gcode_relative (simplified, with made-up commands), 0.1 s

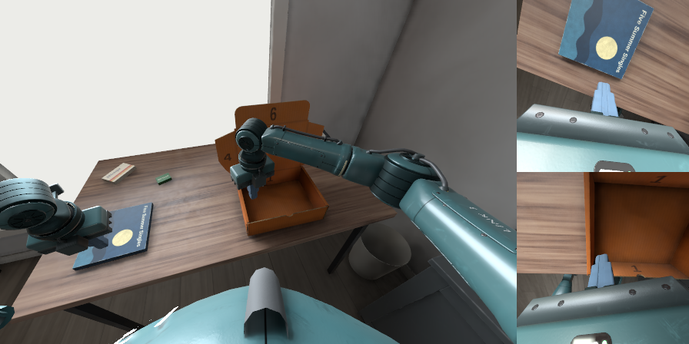R 479 28 125, 4 1 -100, 52 -85 1, 0. L 316 389 123, 19 12 -97, 47 -88 -2, 0. Base. Camera 113 2 547, 74 2 -67, 3 -100 0

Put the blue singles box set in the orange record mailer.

M100 (base) 0.3 15.8 -1.3
